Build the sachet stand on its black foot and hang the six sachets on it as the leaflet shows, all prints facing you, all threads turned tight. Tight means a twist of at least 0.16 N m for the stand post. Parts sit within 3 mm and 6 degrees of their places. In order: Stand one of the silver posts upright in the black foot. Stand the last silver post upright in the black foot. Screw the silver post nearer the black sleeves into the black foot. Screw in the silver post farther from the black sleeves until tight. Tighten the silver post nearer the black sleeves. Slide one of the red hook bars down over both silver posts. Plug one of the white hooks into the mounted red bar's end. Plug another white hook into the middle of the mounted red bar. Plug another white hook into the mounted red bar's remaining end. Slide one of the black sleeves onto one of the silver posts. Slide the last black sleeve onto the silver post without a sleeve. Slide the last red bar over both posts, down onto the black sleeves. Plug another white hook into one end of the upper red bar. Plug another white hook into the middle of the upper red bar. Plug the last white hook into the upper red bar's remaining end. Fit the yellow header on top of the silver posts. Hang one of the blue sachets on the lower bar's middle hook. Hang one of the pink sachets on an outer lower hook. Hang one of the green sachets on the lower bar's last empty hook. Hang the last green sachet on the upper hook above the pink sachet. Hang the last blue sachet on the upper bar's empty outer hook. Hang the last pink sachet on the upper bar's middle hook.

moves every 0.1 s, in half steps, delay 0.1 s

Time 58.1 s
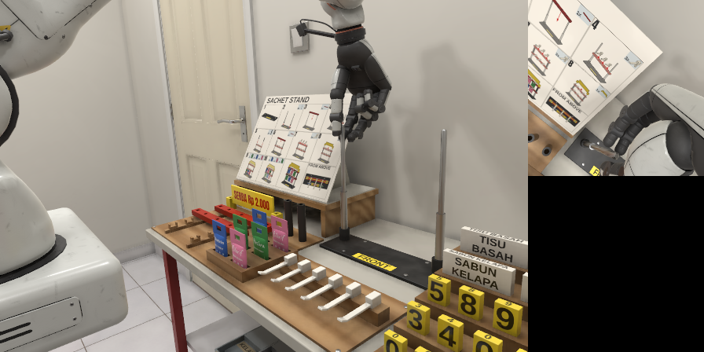C513 R546528465471590468564543564019t521547677i534587678m509587678r486557593l470556585e468443393

R492498502502412502500
R490498500502412502500
R490498498502412502500
R490498498500412502500
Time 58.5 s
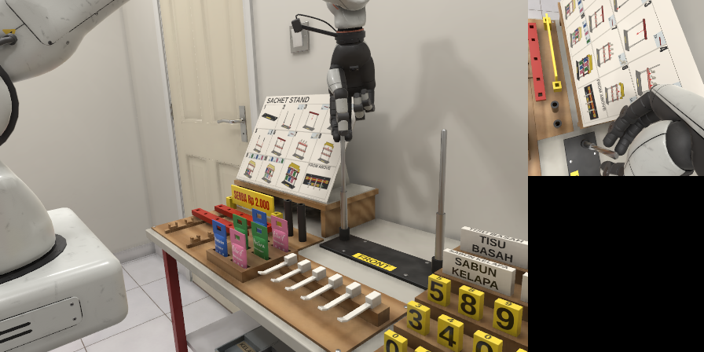C513 R546528465497590457510543590019t521547677i534587678m509587678r486557593l470556585e471446395

R490498498500410502500
R490500494500408502500
R490498492500408502500
R490498492498410504500
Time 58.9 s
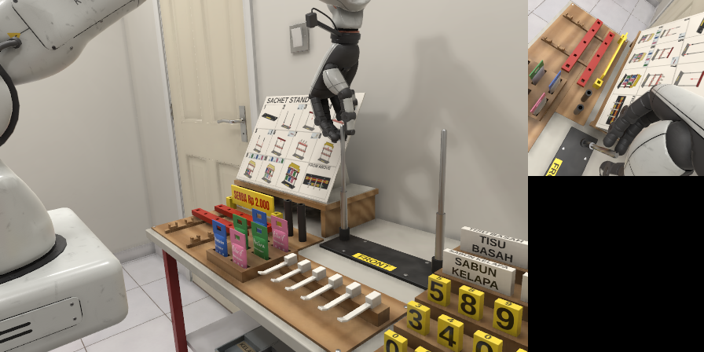C513 R546528465526590465450543575019t521547677i534587678m509587678r486557593l470556585e472450397

R492500492498410502500
R494500492498422502500
R494498490496440502500
R496500494496468502500
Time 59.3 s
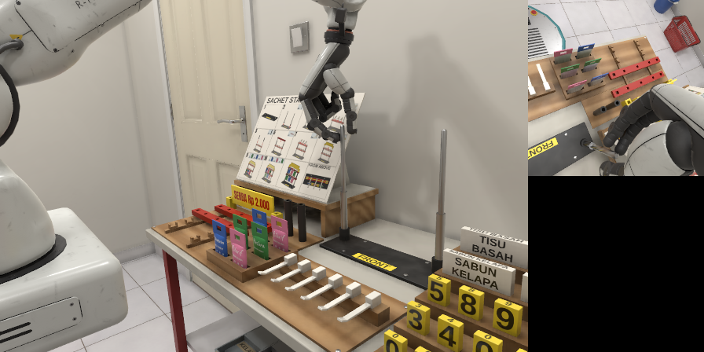C513 R545528465541590486416543532019t521547677i534587678m509587678r486557593l470556585e472452399

R498500496498488502500
R498500496498500502500
R498498496
hold
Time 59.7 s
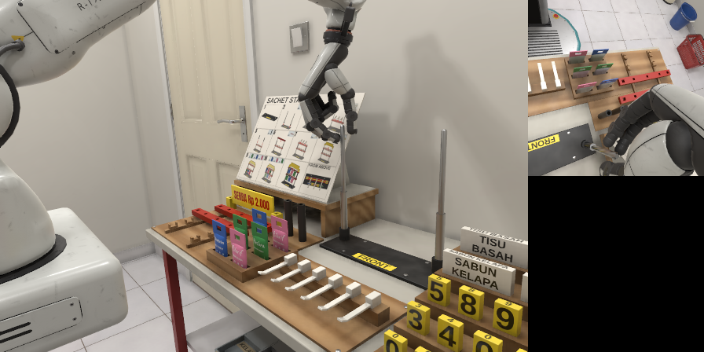C513 R545528465542590489413543522019t521547677i534587678m509587678r486557593l470556585e472453400

Rt500502500i499498500m500498500
Rt500505500i499496500m500495500
Rt500505500i500496500m500495500
Rt500505500i500495500m500495500
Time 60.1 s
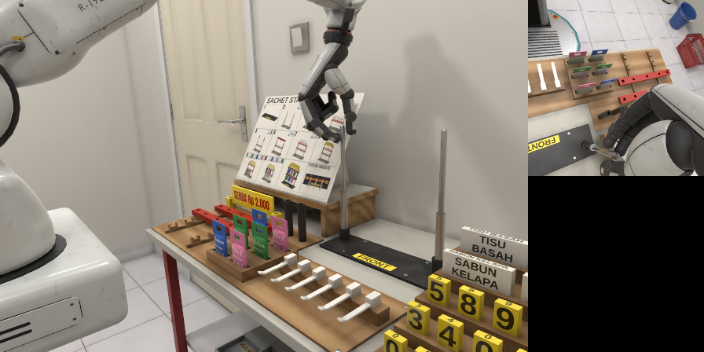C513 R545528465541590489413543523013t521550677i533584678m509583678r486557593l470556585e473453400

Rt500505500i500496500m500495500
Rt500505500i500495500m500495500
Rt500500499i500495500m500494500
Rt500499499i500495500m500500499
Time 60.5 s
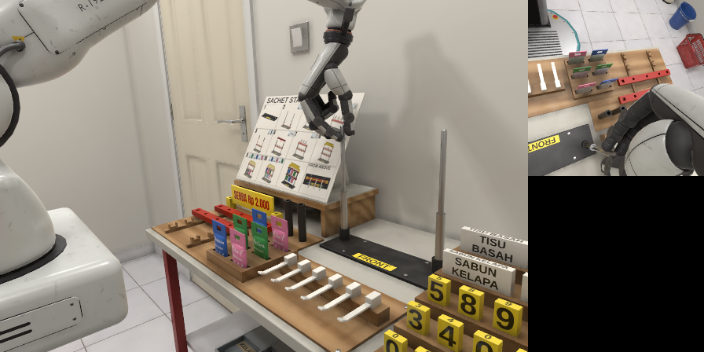C513 R545528465541590489413543523004t522553677i534578678m509578679r486557593l470556585e473453400

Rt500507498i499498499m500497498
Rt501520494i498494497m499492496r500501497l500500497
Rt502526491i498491496m499489495r500500496l501500496
R498498498t503526491i498490496m499489495r500500496l501501496
R496498498500502500500t503527490i497489496m499490495r500500496l501501496
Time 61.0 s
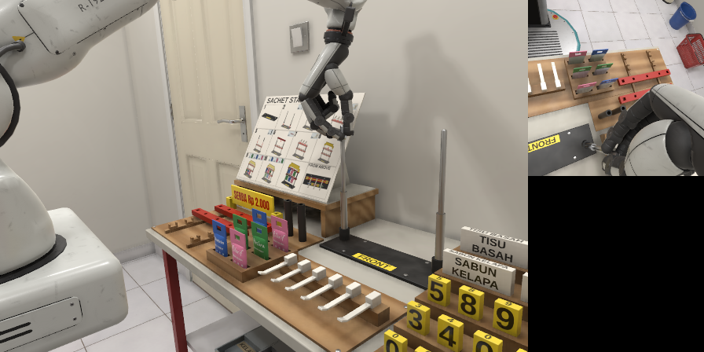C513 R546528465542590489413543523000t521556676i533575677m509573676r486557591l470556582e473453400

R494498500500520500500t503528488i497489495m499491495r500500496l501501496
R492500504500544500500t504528488i497489495m499491495r500501496
R492500508500570500500r500501496l500501497
R494498510502586500500m500494497r499501496l500501497
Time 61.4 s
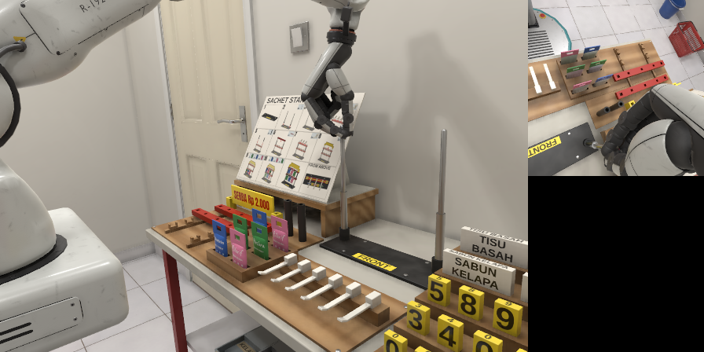C513 R547528464540590482417543536000t521561675i532570675m507568673r486557586l470557577e473454400

R496498510502592500500
R498498510502592498500r499501497l500501497
R500498510504594498500r500502498
R502498510504594498500r500502498l500501498
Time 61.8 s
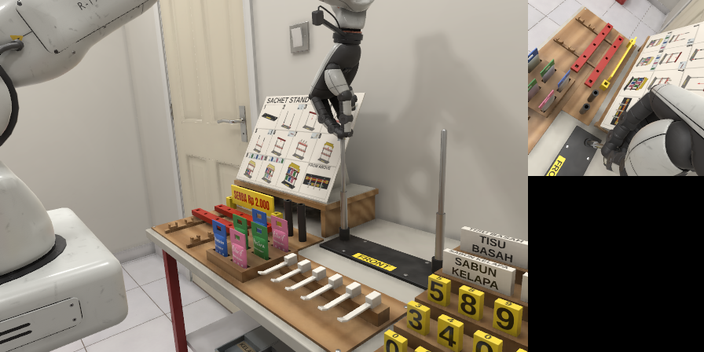C513 R546528464520590461457544579000t522562675i532570675m508567673r486558582l469558574e474452398

R504498510504592498500r500502499
R506498508502588496500r499502499
R508496506502588496500t502527488
R510496506502588496500
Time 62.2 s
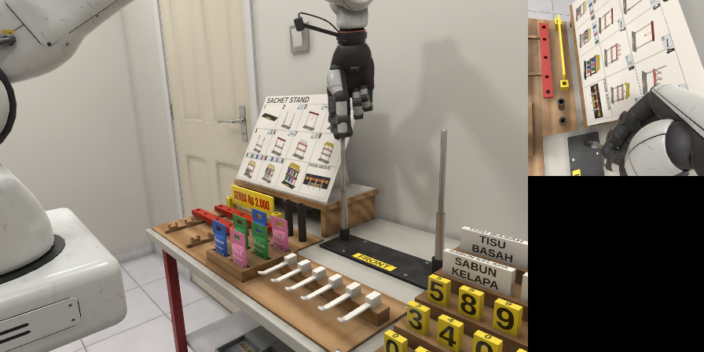C513 R545528464491590457518544588000t522561675i532569675m508566673r486560580l469559572e471447395

R510496504500590496500
R512496502500592496500
R512496500500590496500
R512496496498588496500
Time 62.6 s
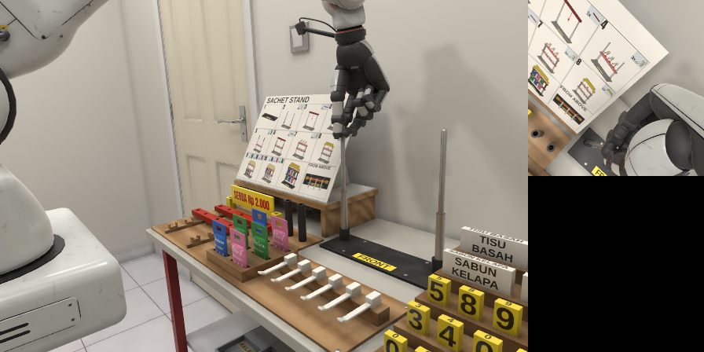C513 R544528464466590473570543557000t523561675i532569675m508566673r485561579l469559572e468442393

R512496494498590496500
R510496492498594498500
R510496490498596498500
R508496488498600498500
